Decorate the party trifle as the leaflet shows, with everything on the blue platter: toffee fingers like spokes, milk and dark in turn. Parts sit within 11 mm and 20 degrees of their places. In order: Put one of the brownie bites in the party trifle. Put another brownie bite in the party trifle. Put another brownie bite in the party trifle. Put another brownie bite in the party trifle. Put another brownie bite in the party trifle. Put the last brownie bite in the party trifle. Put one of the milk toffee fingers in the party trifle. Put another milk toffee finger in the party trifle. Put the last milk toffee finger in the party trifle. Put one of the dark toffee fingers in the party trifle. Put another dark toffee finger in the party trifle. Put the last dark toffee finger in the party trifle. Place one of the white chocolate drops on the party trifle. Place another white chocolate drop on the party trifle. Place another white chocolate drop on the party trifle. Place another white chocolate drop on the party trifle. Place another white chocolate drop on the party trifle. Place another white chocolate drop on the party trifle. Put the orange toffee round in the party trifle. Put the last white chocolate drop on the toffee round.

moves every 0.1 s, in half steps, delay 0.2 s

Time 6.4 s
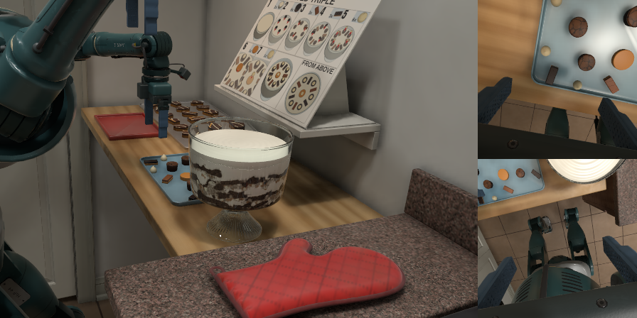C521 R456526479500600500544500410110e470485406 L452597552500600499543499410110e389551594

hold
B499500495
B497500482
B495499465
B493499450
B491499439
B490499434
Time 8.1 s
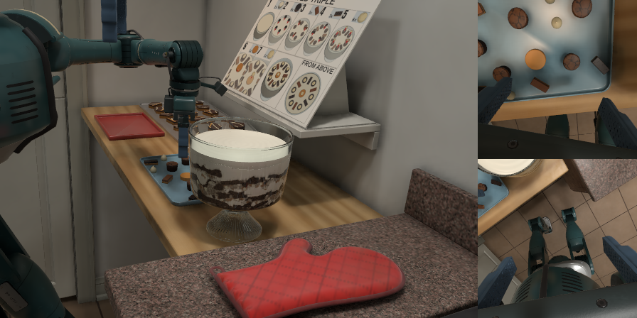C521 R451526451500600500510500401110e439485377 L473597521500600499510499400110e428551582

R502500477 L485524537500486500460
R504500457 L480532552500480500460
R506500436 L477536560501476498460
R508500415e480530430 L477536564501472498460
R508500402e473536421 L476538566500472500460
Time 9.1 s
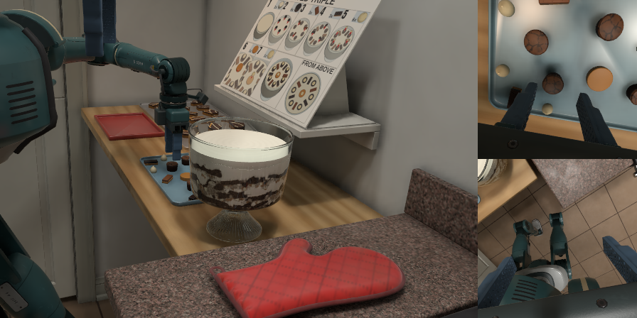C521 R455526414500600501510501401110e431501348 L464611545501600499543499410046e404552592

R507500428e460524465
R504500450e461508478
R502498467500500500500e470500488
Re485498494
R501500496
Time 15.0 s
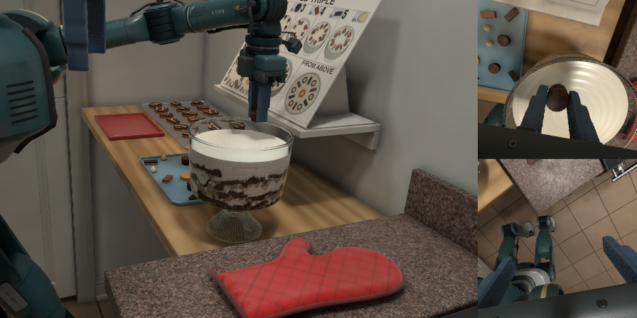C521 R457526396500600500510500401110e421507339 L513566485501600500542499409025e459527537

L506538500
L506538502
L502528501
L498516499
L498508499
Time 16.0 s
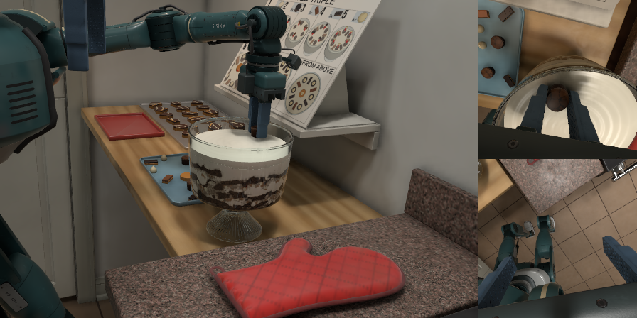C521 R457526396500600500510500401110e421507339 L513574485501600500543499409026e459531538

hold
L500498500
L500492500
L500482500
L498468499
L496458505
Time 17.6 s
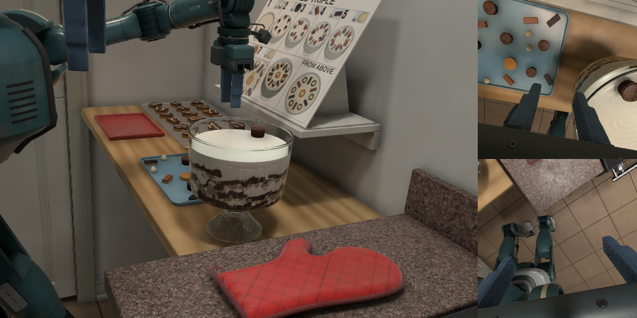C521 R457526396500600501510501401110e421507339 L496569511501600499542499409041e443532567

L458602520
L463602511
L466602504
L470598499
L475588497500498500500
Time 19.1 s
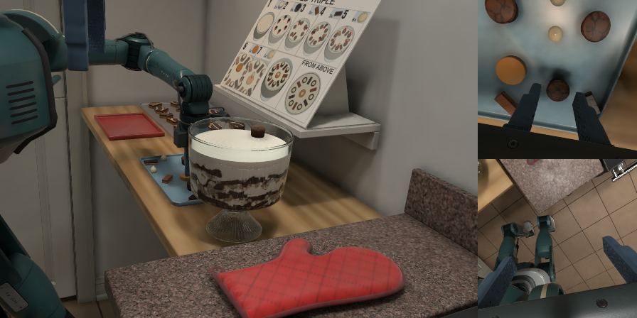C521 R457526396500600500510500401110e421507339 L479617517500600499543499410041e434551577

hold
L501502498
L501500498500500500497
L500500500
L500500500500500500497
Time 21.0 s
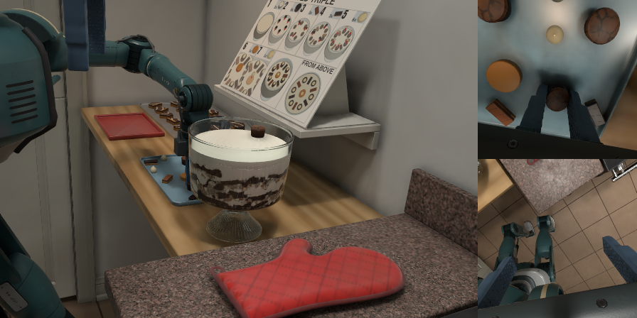C521 R457526396500600500510500401110e421507339 L479620516500600499543499410025e434552577

L499482502500500500509
L499470502
L500456500
L505434498
L512414496
L518402492
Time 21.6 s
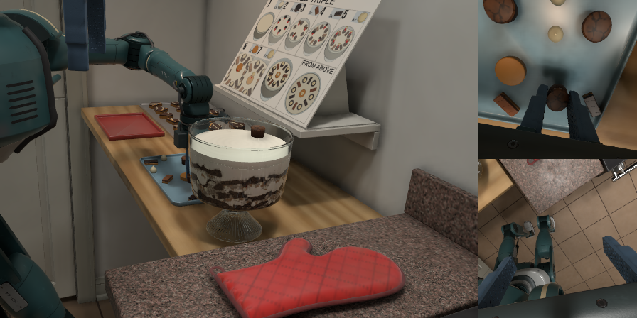C521 R457526396500600500510500401110e421507339 L479612517500600499543499410025e434548577

L522396487
L526394482
L530394479e527452470
L534398473e530448462
L542404465500502500500e537450450
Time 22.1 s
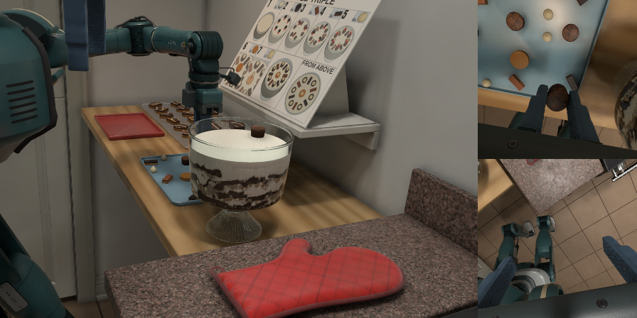C521 R457526396500600500510500401110e421507339 L485585514500600499543499410025e439537572

L549416452e545456436
L556426440e543448424
L561446427e541446413
L566462419e543460401
L568482415
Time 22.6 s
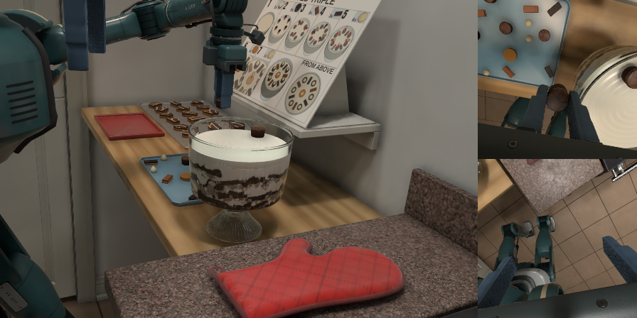C521 R457526396500600500510500401110e421507339 L498562501499600499542499409025e450523554

L568498413499498497500
L563514417
L556526423
L545536440
L532544457
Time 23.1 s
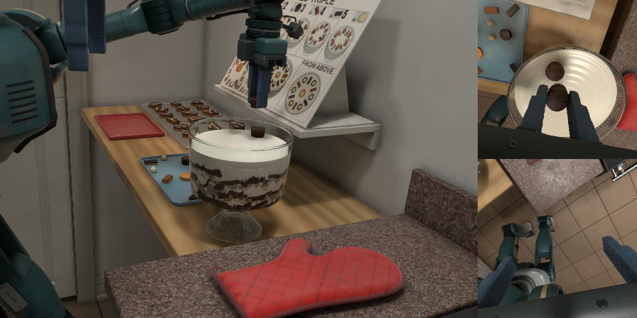C521 R457526396500600500510500401110e421507339 L515560479500600499543499410025e460522525

L517548479
L507548494
L502540501
L500528500
L500516500
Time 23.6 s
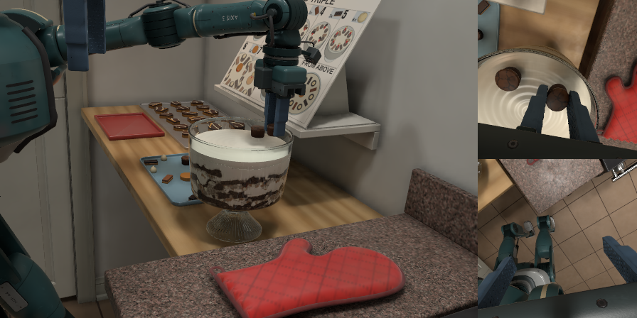C521 R457526396500600500510500401110e421507339 L520571471501600499543499410025e462528518

L500510500
hold
hold
hold
L500500500500500500511
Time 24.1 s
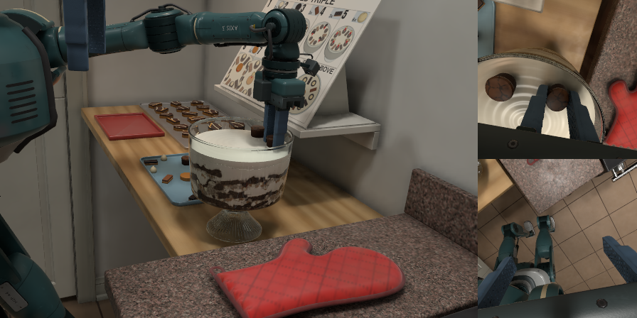C521 R457526396500600500510500401110e421507339 L521574471501600499543499410025e462529519

hold
hold
hold
L500496500
L497488501
L497476501
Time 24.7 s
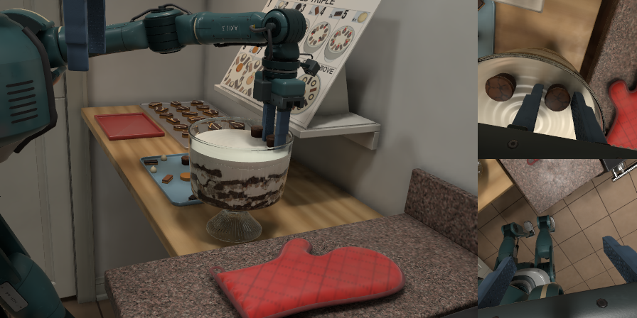C521 R457526396500600500510500401110e421507339 L521574471501600499543499410036e462529519

L499462502502500501500
L499456508
L495458524
L491462546501502498504
L487468561
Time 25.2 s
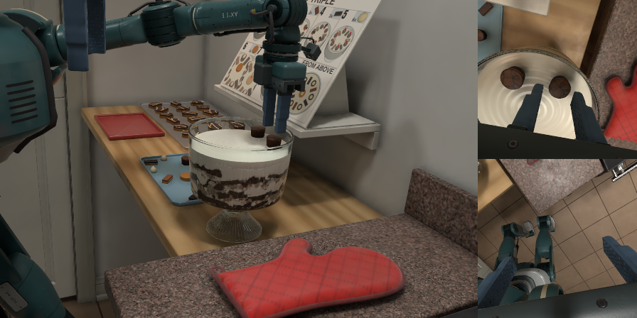C521 R457526396500600501510501401110e421507339 L520565473500600500543499410036e461525519

L485476571501502496500
L483486577501504496500
L481496583501504496500
L478506584501504496500
L477520581501504496500
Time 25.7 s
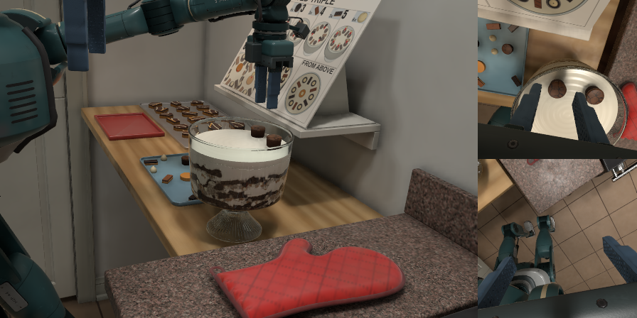C521 R457526396500600501510501401110e421507339 L516559493504600501540499409040e457522539

L478534579501504496500
L477552570503504497500e465520572
L475568559503504497500
L474580550501504496500
L475590542501504496500
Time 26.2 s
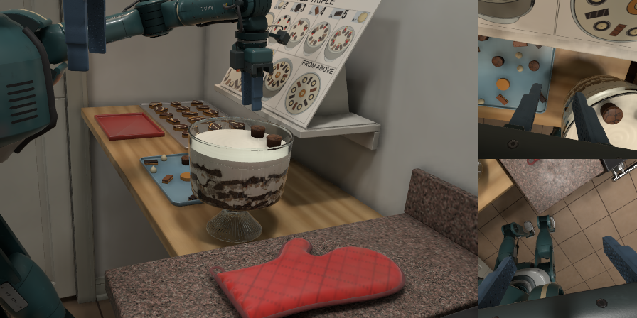C521 R457526396500600501510501401110e421507339 L509570512508600502537499407040e448527559

L477596532501504496500
L479598522501504496500
L481596516501504496500
L483594511501504496500
L485584505501504498500
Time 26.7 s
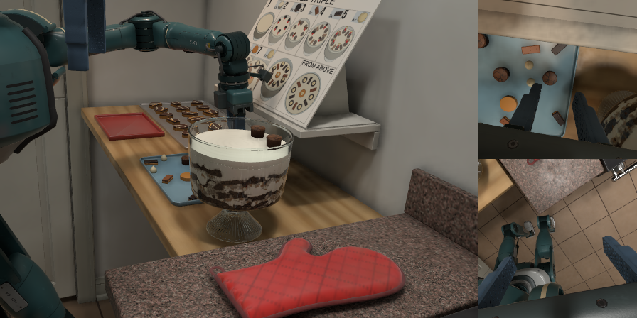C521 R457526396500600501510501401110e421507339 L503595520512599503533499406040e441539570

L488572502501502498500
L493552502501502498500
L496524500
hold
hold
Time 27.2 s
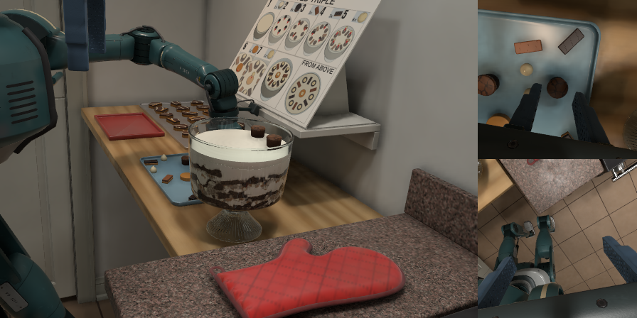C521 R457526396500600500510500401110e421507339 L500612521514599503531499405040e440546572

hold
L502520501
L504538500e503506497
L503540499e507510492
L503526499
L500514500
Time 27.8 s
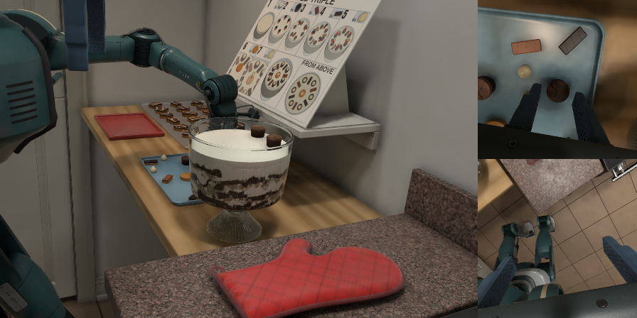C521 R457526396500600500510500401110e421507339 L501617521514599503531499405040e441547571

L499506502
L500502500
hold
L500500500500500500497
hold
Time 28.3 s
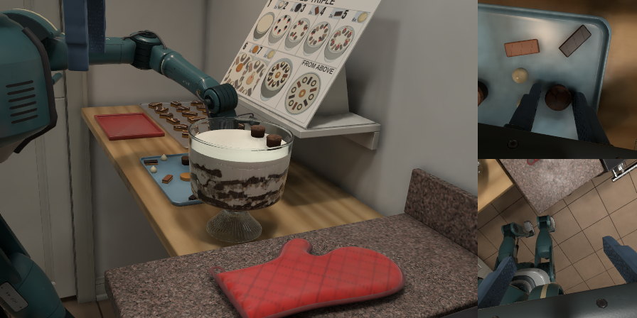C521 R457526396500600500510500401110e421507339 L501619521514599503531499405040e441548571

L500500500500500500497
hold
L500500500500500500497
hold
L500500500500500500497
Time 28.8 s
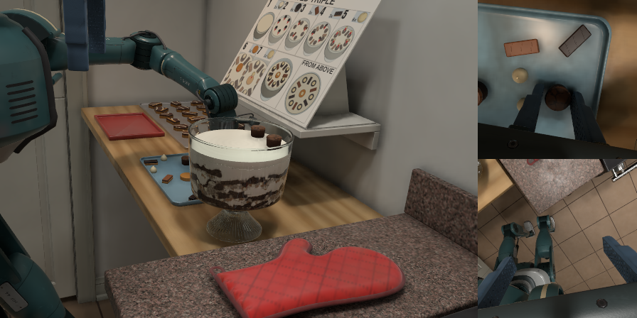C521 R457526396500600500510500401110e421507339 L501619521514599503531499405032e441548571

hold
L500500500500500500497
hold
L500500500500500500497
hold
L500500500500500500497
hold
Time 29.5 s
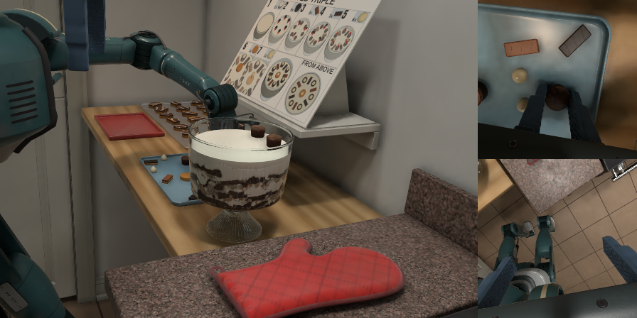C521 R457526396500600500510500401110e421507339 L501619521514599503531499405027e441548571

L500500500500500500497
L500500500500500500496
L500492500500500500509
L497482501500500500509
L497470501
L496456499
L490434494
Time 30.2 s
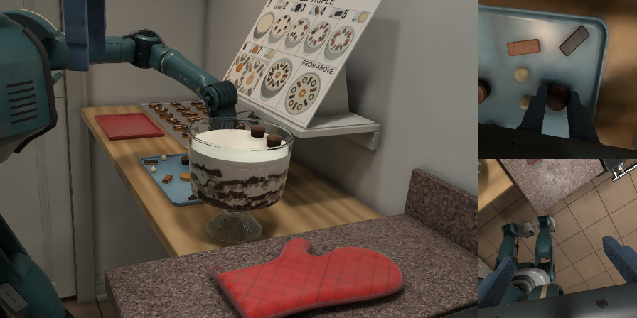C521 R457526396500600500510500401110e421507339 L501616521514599503531499405025e440547572

L483414489
L478402485
L476396480
L476396473
L475398466e503450488
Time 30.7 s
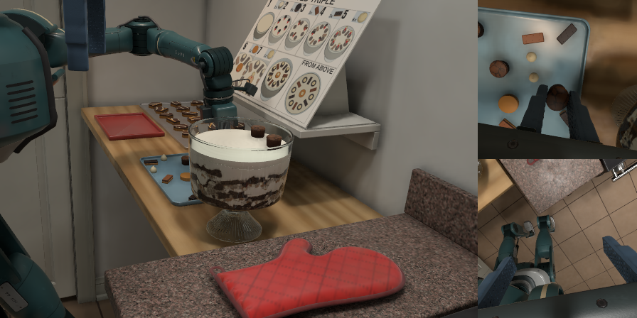C521 R457526396500600500510500401110e421507339 L496593518514599503531499405025e439538573

L474402457e509446478
L475406447
L481416434
L484430421
L488452409
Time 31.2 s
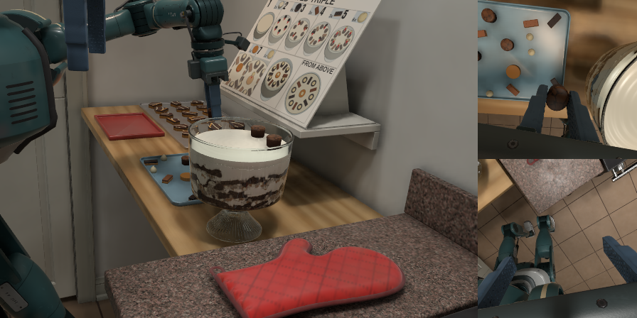C521 R457526396500600500510500401110e421507339 L490568505514599504531499405025e442525566

L494470405
L500490406
L502506413
L502524428e526498444
L503534448e520506460
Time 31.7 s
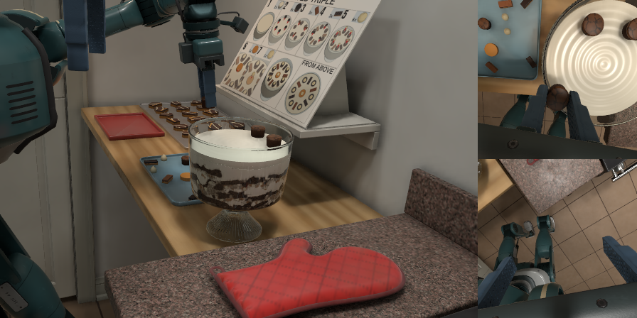C521 R457526396500600500510500401110e421507339 L488561481513599504531500405025e452519548

L503544471e514516482
L501546492e507518498
L500540500
L501528503
L500516500
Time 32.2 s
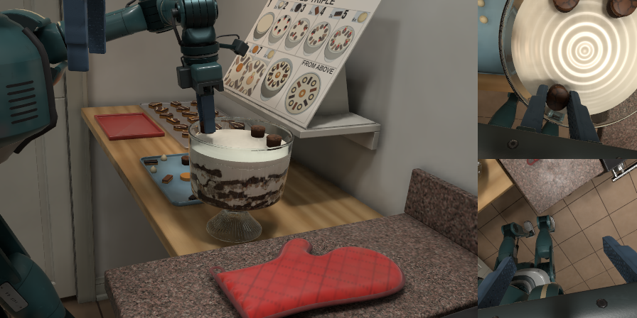C521 R457526396500600500510500401110e421507339 L489571474513599504531499405025e455522543

L500508500
hold
L500500500
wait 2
L500500500500500500510
hold
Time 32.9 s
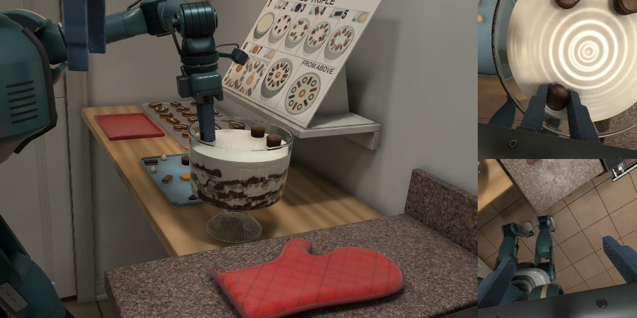C521 R457526396500600500510500401110e421507339 L489574474513599504531499405025e456523543

hold
hold
L500496500
L499488502
L499476502
L500464500
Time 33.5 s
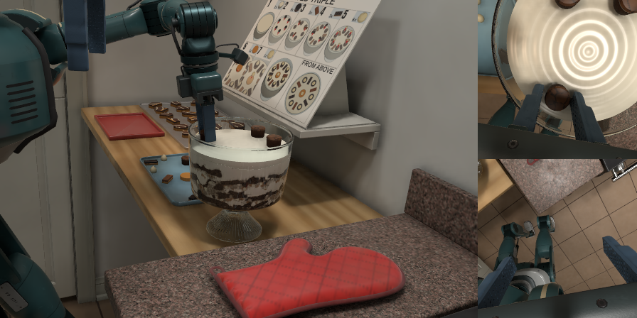C521 R457526396500600500510500401110e421507339 L489573474513599504531499405036e455523543

L498458510
L496462533500498500500
L493468557500498500510
L490478575500496500500
L490492586
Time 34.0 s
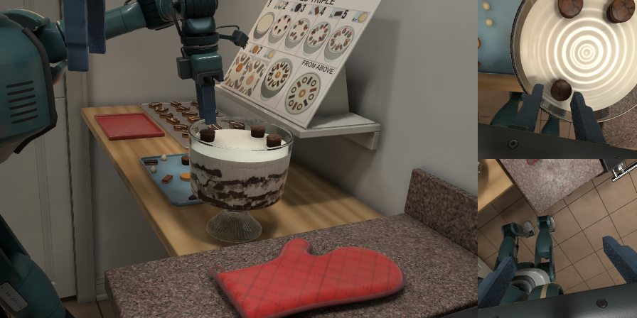C521 R457526396500600501510501401110e421507339 L488564478514599504532499405036e452519548

L491504593502496501500
L492520598502496501500e454518574
L494536598500494500500e449528575
L497552595500494500500e450536568
L501564591e451540560
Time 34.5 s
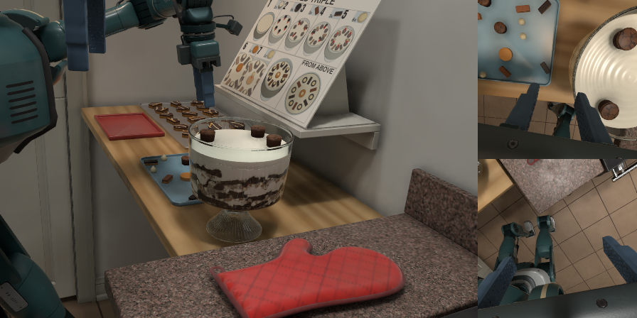C521 R457526396500600501510501401110e421507339 L486565502514599504535499406046e440524568

L505572581500496500500
L504582577500494500500
L506588571502494501500
L509590566502494501500
L508590561
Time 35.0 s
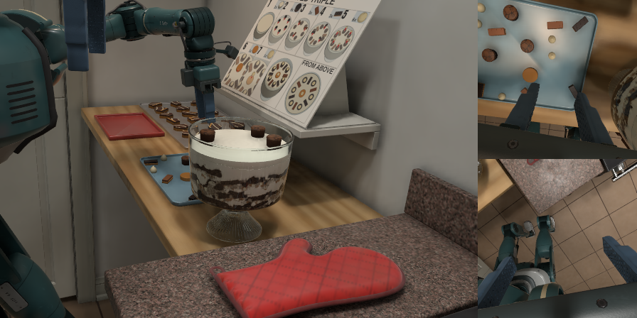C521 R457526396500600501510501401110e421507339 L486584525513599504539499408046e428535580

L508590557500496500500
L508582550500496500500
L507574542500496500500
L506552528
L503524514
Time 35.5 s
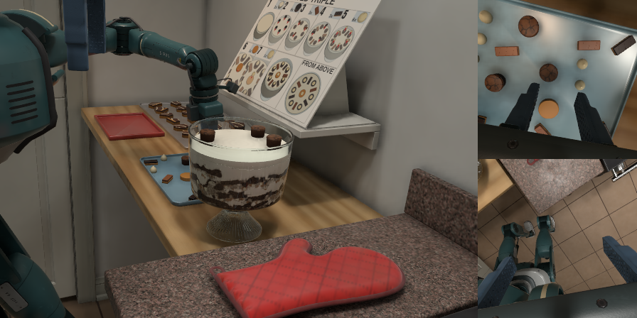C521 R457526396500600501510500401110e421507339 L488607540513599505543499410046e423545585

hold
hold
hold
L501518498e504498500
L503536499
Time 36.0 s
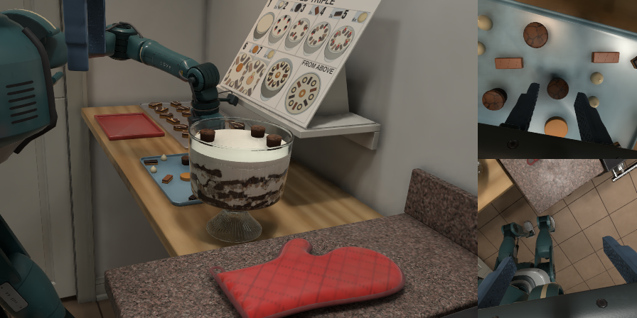C521 R457526396500600500510500401110e421507339 L489612543513599505543499410046e422546585

L502536501
L502528501500500500497
L502516501
L500508500500500500497
hold
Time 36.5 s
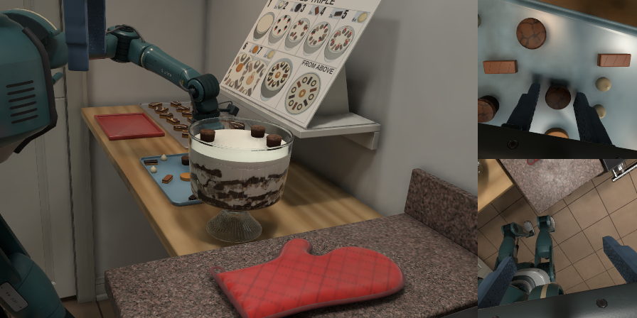C521 R457526396500600500510500401110e421507339 L489619543513599505544499410043e423547584

L500502500500500500497
L500500500
L500500500500500500497
hold
L500500500500500500497
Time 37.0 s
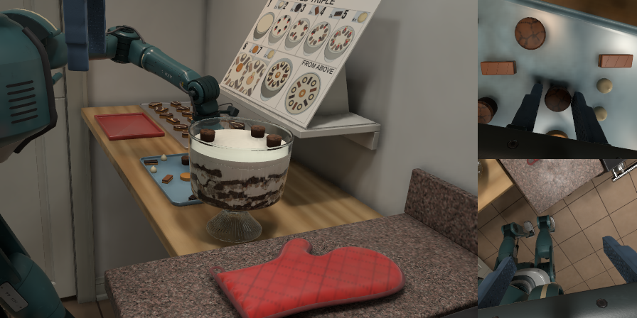C521 R457526396500600500510500401110e421507339 L489620543513599505544499410034e423548584

hold
L500500500500500500497
hold
L500500500500500500497
hold
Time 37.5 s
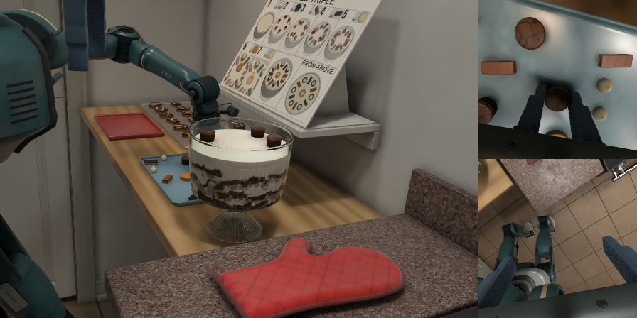C521 R457526396500600500510500401110e421507339 L489620543513599505544499410028e423548584

L500500500500500500497
hold
L500500500500500500497
hold
L500500500500500500497
L500498500500500500496
L498492499500500500509
L498484499500500500509
L498470499
L497456497
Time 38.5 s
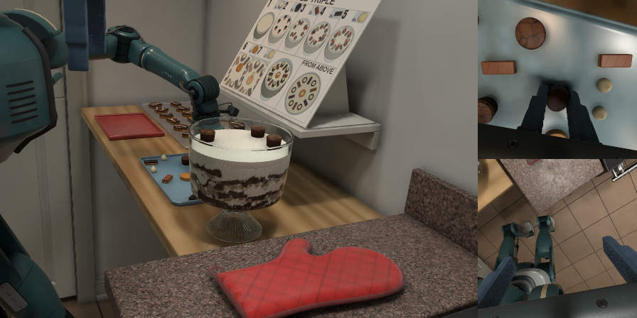C521 R457526396500600500510500401110e421507339 L489619543513599505544499410025e423547584

L495440485
L495426470
L494414455
L491410445
L492408439e530458478
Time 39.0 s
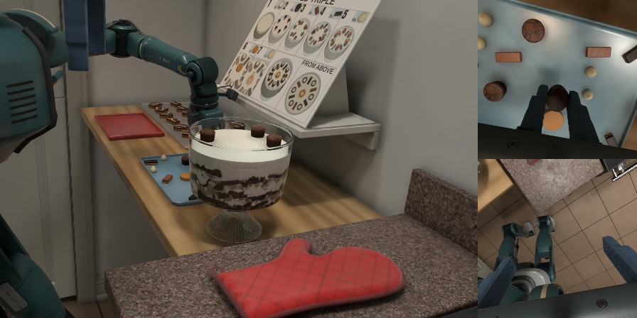C521 R457526396500600500510500401110e421507339 L488603539513599505544499410025e424542584

L493412435e535452471
L497414430
L499420426499502502500
L500424418
L502430413
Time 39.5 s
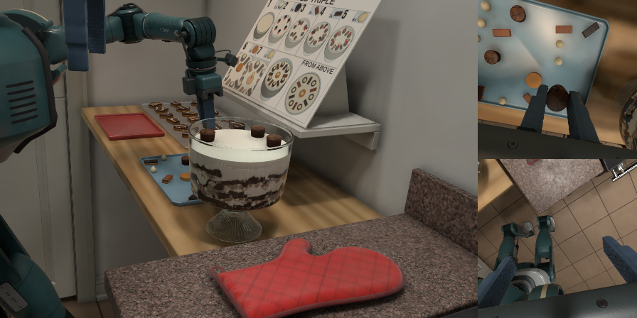C521 R457526396500600500510500401110e421507339 L486580521513599506543500410025e433531576

L506438408
L510448403
L514460398
L516472393e543468412
L521484392
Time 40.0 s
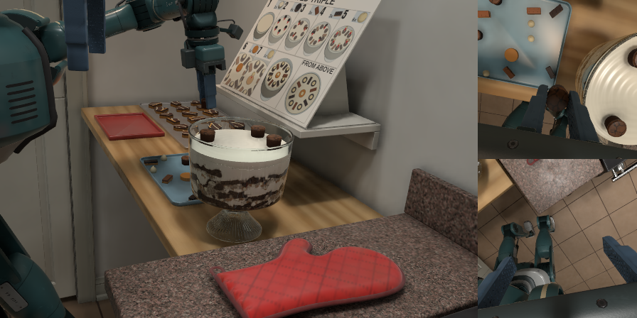C521 R457526396500600500510500401110e421507339 L488563497512599505543500410025e447521557

L523494393
L523504397
L521514407
L518526426
L514534448
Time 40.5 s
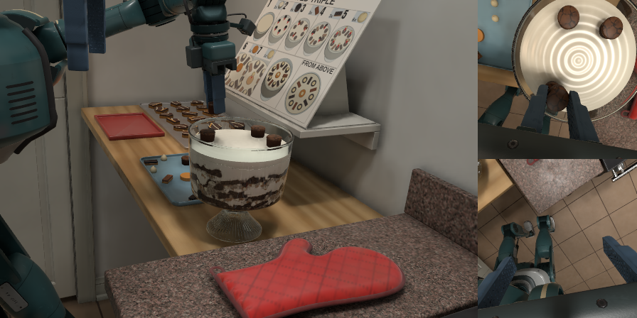C521 R457526396500600500510500401110e421507339 L493561469512599506543500410025e457518532

L508542473
L503546493498498499500
L500540500
L500528500
L500516500
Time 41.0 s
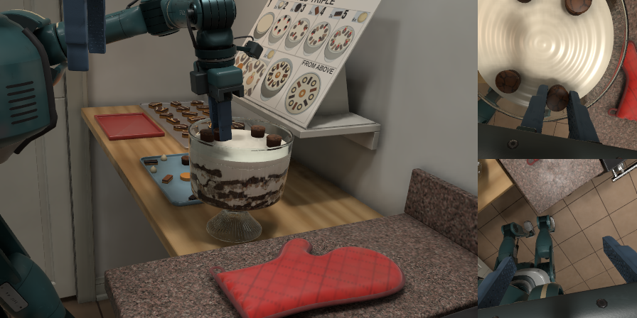C521 R457526396500600500510500401110e421507339 L496571459512599505544499410025e460523526

L500508500
hold
hold
hold
L500500500500500500511
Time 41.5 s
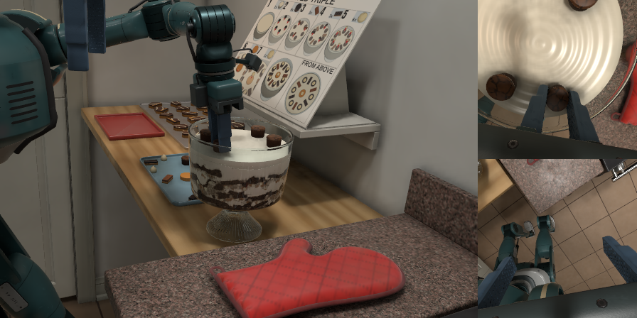C521 R457526396500600500510500401110e421507339 L496574459512599505544499410025e460524526

hold
hold
hold
L500496500
L499488502
L497474501
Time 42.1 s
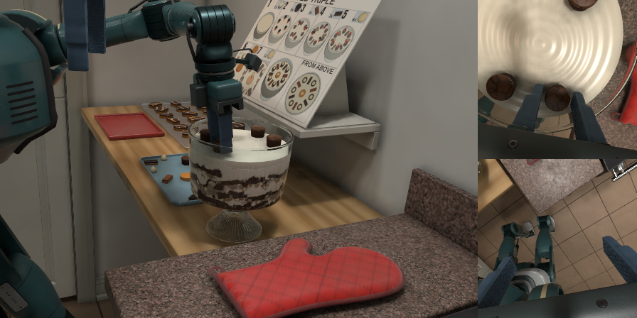C521 R457526396500600500510500401110e421507339 L496574459512599505544499410036e460524526

L499462502
L495458513
L489462534500498500500
L480470561499496502510
L475478580499496502500e476486579
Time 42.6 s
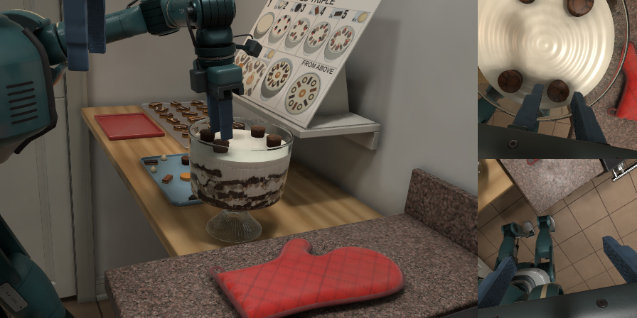C521 R457526396500600501510501401110e421507339 L495566461512599505544499410036e458519529

L470488593499496502500
L467494601499494504500
L467504605499492504500
L469512606500492504500
L470522604500492504500
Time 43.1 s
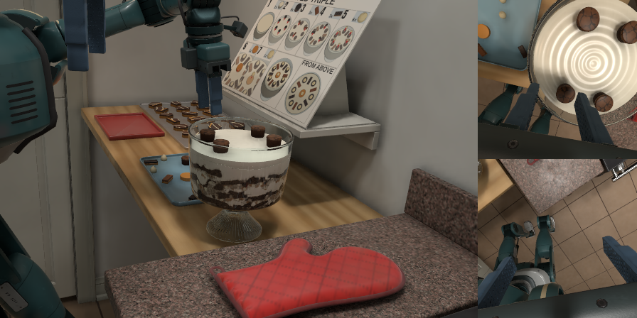C521 R457526396500600501510501401110e421507339 L487561485510599504548499412046e449519553

L471532602498492506500
L474544599498492506500e440532577
L477554596499492504500e439534568
L481558591499492504500e440540560
L483564588498492506500e438542555
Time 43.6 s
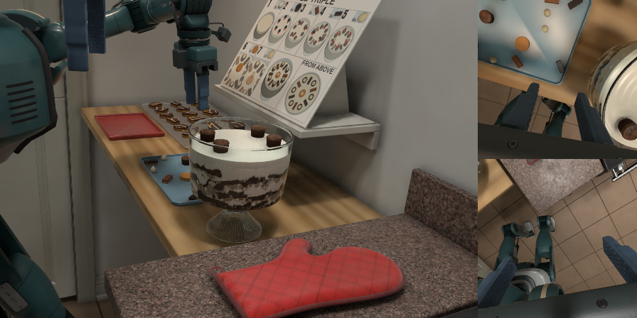C521 R457526396500600501510501401110e421507339 L480570512507600503554499416046e434528575

L484570586498492506500e439542547
L485574582499492504500e439538541
L488576581499492504500
L488576579499494504500
L489578577499494502500
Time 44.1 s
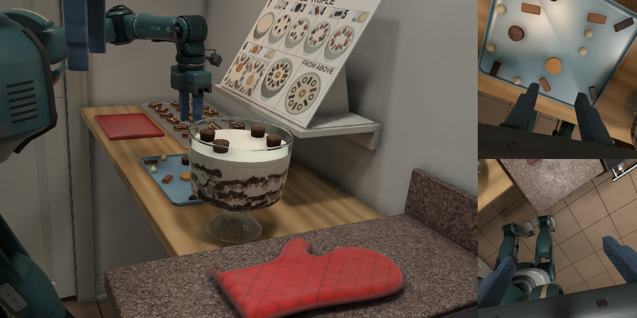C521 R457526396500600501510501401110e421507339 L475588535503600501560499420046e417539587

L489576573499494502500
L490568565499494502500
L493562557
L495544541500498500500
L497520518
